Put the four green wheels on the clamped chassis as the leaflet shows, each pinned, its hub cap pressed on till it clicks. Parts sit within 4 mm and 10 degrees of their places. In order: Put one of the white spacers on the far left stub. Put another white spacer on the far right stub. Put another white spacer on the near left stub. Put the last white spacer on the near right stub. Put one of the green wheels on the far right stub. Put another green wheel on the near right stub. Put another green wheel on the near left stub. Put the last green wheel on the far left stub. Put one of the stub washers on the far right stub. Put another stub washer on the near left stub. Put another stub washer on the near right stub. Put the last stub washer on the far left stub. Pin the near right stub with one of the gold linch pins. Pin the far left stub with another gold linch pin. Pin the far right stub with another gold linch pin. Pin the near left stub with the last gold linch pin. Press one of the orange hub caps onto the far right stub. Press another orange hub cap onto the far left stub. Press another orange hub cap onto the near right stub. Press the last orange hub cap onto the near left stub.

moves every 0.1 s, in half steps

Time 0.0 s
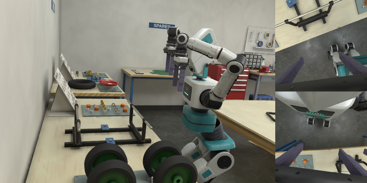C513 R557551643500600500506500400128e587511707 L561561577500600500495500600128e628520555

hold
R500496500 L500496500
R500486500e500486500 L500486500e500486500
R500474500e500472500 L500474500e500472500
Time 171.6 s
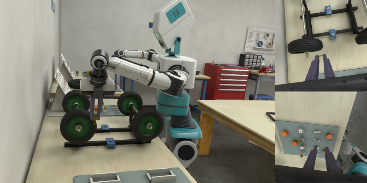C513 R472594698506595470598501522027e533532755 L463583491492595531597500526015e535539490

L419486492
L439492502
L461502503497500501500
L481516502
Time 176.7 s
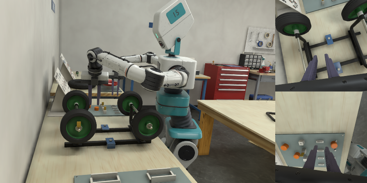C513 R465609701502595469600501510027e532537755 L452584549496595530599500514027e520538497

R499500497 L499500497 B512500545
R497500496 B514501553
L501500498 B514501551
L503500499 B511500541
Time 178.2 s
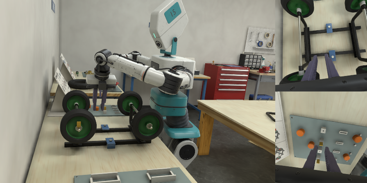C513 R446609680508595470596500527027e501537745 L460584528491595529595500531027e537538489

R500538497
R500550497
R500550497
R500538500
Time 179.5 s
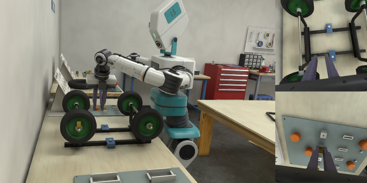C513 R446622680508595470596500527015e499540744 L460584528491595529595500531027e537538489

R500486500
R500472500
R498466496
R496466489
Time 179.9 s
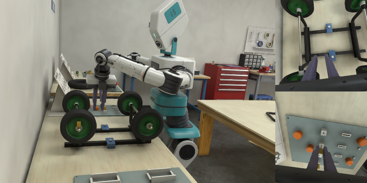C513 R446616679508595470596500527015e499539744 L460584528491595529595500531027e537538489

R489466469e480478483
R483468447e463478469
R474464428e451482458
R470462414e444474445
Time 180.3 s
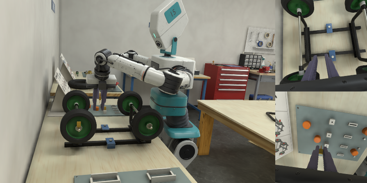C513 R441608666508595471596500527015e492535738 L460584528491595529595500531027e537538489

R468460410500502500500
R466458409
R465458411500500500500
R465460411
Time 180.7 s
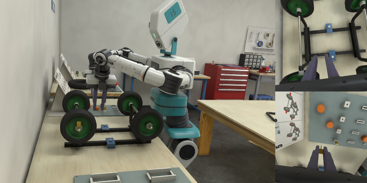C513 R434599646509595471596499527015e480530723 L460584528491595529595500531027e537538489

R465460408e460478420
R467462407e466478416
R467462407e471482413
R467462407
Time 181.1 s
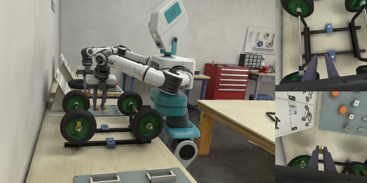C513 R426590626509595471596499527015e472525703 L460584528491595529595500531027e537538489

R467462407
R470466407
R472468411498500503500
R472470418
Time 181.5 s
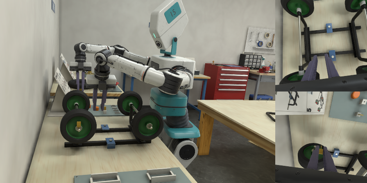C513 R420583606509595470596499527015e468525680 L460584528491595529595500531027e537538489

R476480436500500503500
R484492455
R491508478
R496518495
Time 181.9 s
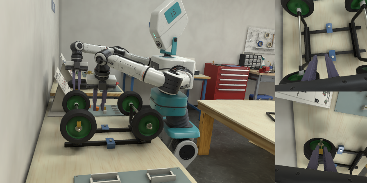C513 R417582598508595471596500527015e470527664 L460584528491595529595500531027e537538489

R497514500
R500506500
hold
R500500500
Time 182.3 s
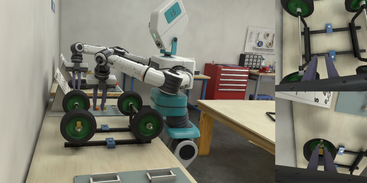C513 R417583598508595471596500527015e469527665 L460584528491595529595500531027e537538489

R498502499
R502512491e502498494
R504520485
R501522488
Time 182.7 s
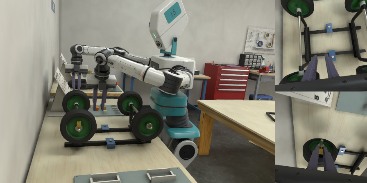C513 R417586596508595471596500527015e469528664 L460584528491595529595500531027e537538489

R500522497
R500520500
R500520500
R500520500
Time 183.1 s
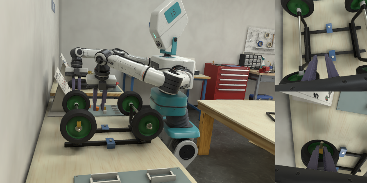C513 R417591595508595471596500527015e469530664 L460584528491595529595500531027e537538489

R500518500
R500512500
hold
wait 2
R500502500500500500526
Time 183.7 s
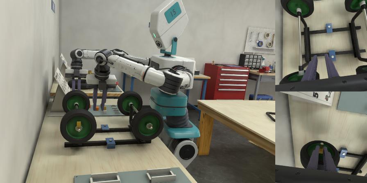C513 R417593595508595470596501527015e468531665 L460584528491595529595500531027e537538489

hold
hold
hold
hold
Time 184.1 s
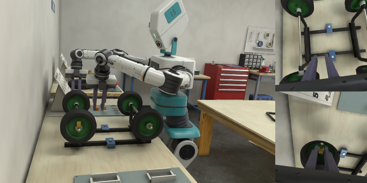C513 R417593595508595470596501527032e468531665 L460584528491595529595500531027e537538489

hold
R500500500
hold
R500492503 L500502510
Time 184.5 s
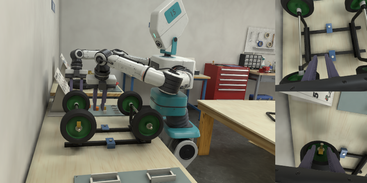C513 R417593595508595470596501527041e468531665 L460584528491595529595500531027e537538489

R498476509 L501504526
R490466520500496503500 L499510547
R481468535501488508500 L497514570
R470472550500474517500 L496516588
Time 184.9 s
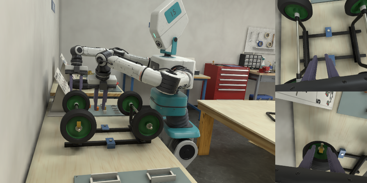C513 R415587600506596471595503531041e468528667 L460586538491595529595500531027e534539490

R460472563498460529500e497476560 L497518596500502500500
R458472566498452536500e500474576 L497520600
R460474563498450539500 L498522602e452496527
R460476560498454539500 L498522602502502501500e449498531
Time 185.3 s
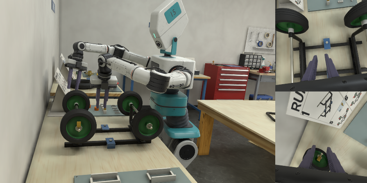C513 R406581614492595470575526561041e469524683 L460591560491595529595500531027e524539495

R458476561500456540500 L497522600e449500534
R458476566503460540500 L497524600502502501500
R457476570508466536500 L494522601500502500500
R460476563508474526500 L494522601500502500500
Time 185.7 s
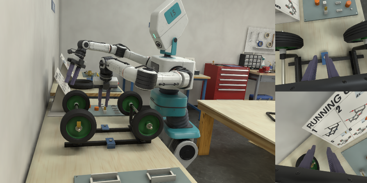C513 R397576628474591467543542580041e471523699 L459596582492595529596500529027e511539505

R472486547506486515500e506496525 L494524601
R484494528504494508500e505492514 L495524599502502501500
R494496511 L494522601
L492522600
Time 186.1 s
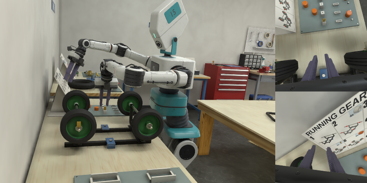C513 R393574635469589467534542584041e472522703 L458601605492595529596500528027e499540519

L492522600502502501500e458502576
L494522601
R500500500 L494520601
L493522598
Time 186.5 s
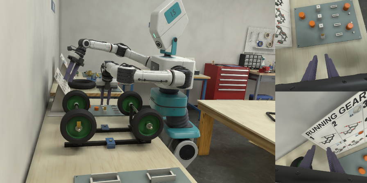C513 R393573635469590468534542584041e472522703 L456606627492595529596500527027e490542538

L492522597
L494522588
L494520571e491506568
L495518549
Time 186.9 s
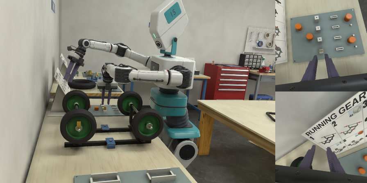C513 R393573635470590468534542584041e472522703 L455611646492595529596500527027e486544556

L496518525
L500516507
L499508502
hold
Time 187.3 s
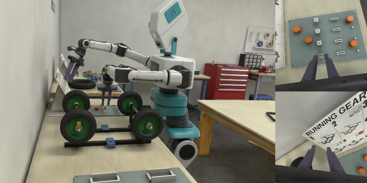C513 R393574635470590468534542584041e472522703 L455614650492595530596500527027e486546559

hold
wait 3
L498500499
hold
hold
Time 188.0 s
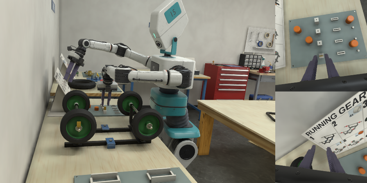C513 R393574635470590468534542584041e472522703 L454614650492595530596500527027e486546559

hold
L500512500
L501524498
L501528498
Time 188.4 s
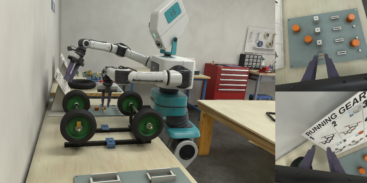C513 R393574635470590468534542584041e472522703 L455617649492595530596500527027e486548559

L498524499
L500520500
L500514500
L500508500
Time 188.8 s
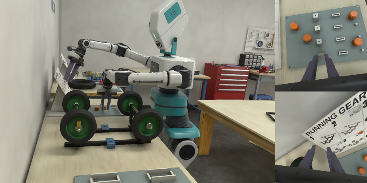C513 R393573635470590468534542584041e472522703 L454621649492595530596500527027e486550559

L500502500
hold
hold
L500500500501500498473
hold
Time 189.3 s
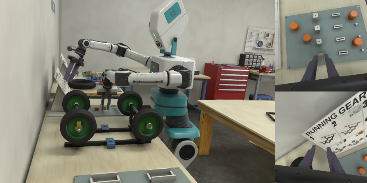C513 R393573635470590468534542584041e472522703 L454621649492595530596500527027e486550559

hold
hold
hold
hold
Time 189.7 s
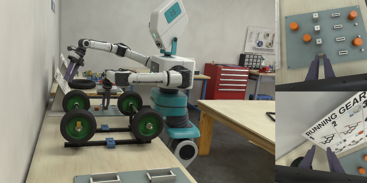C513 R393573635470590468534542584041e472522703 L454621649492595530596499527015e486551559

L500498500
L500484500
L500470500
L501464496
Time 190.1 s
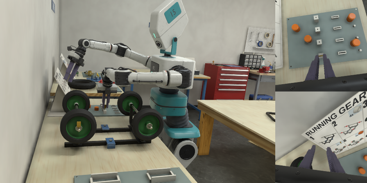C513 R393573635470590467534542584041e472522703 L454617649492595530596499527015e486549559

L504462488e498470489
L511460468499502502500e502470464
L520456447500502503500e507472438
L524452425502502501500
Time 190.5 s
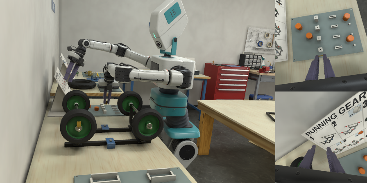C513 R393574635470590467534542584041e472523703 L458608641490595531597501526015e487543551

L525452411502502501500
L524456405502502501500
L522460401500502503500
L521460400500504503500
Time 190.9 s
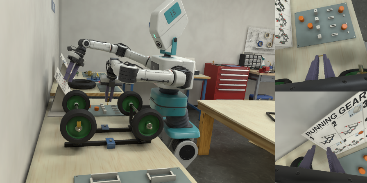C513 R393573635470589467534542584041e472523703 L462599622488594532597503525015e493539529

L520464397502504504500e555484408
L519466396502504504500
L519468396502504507500
L519472396502504507500
